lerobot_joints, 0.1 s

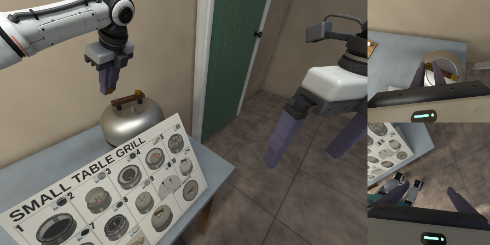R joints 131 49 -104 114 -59 95 -131, 369 -203 312, 0 0 -100, 26 -97 0, 128. L joints 107 28 -93 66 73 -107 100, 609 313 305, 17 44 -88, 93 -36 0, 24. Torso joints 331. Base. Camera 155 8 550, 77 8 -63, 10 -99 0
{"right_j1.pos": 130.7, "right_j2.pos": 48.5, "right_j3.pos": -104.3, "right_j4.pos": 114.0, "right_j5.pos": -59.1, "right_j6.pos": 95.0, "right_j7.pos": -131.4, "right_grip.pos": 100, "left_j1.pos": 106.6, "left_j2.pos": 27.8, "left_j3.pos": -93.0, "left_j4.pos": 65.7, "left_j5.pos": 73.2, "left_j6.pos": -107.2, "left_j7.pos": 100.3, "left_grip.pos": 19, "t1.pos": 330.8, "forward.pos": 0.0, "left.pos": 0.0, "turn_left.pos": 0.0}

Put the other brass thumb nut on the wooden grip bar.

{"right_j1.pos": 130.7, "right_j2.pos": 48.2, "right_j3.pos": -104.2, "right_j4.pos": 113.9, "right_j5.pos": -59.1, "right_j6.pos": 95.0, "right_j7.pos": -131.3, "right_grip.pos": 100, "left_j1.pos": 106.5, "left_j2.pos": 27.9, "left_j3.pos": -93.0, "left_j4.pos": 65.5, "left_j5.pos": 73.1, "left_j6.pos": -107.0, "left_j7.pos": 100.1, "left_grip.pos": 11, "t1.pos": 330.9, "forward.pos": 0.5, "left.pos": 0.0, "turn_left.pos": -1.6}
